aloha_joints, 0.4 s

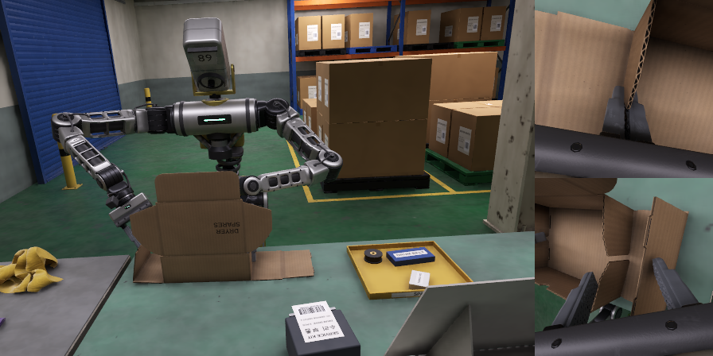R joints 98 59 -123 110 -80 31 24, 447 -173 101, 25 52 -82, 34 -84 -43, 65. L joints 53 34 -74 103 -137 82 63, 465 118 29, 32 -2 -95, -4 -100 1, 2. Torso joints 449. Base. Camera 1467 186 587, -95 -1 -30, 1 100 -5
[0.932, 0.600, -1.297, 1.797, -2.386, 1.422, 1.107, 0.02, 1.718, 1.032, -2.144, 1.921, -1.397, 0.540, 0.420, 0.59, 0.449, 0.000, 0.000, 0.000]

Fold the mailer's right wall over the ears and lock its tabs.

[0.930, 0.593, -1.302, 1.776, -2.377, 1.421, 1.098, 0.00, 1.657, 0.837, -2.077, 1.977, -1.888, 0.583, 1.360, 0.59, 0.446, 0.000, 0.000, 0.000]
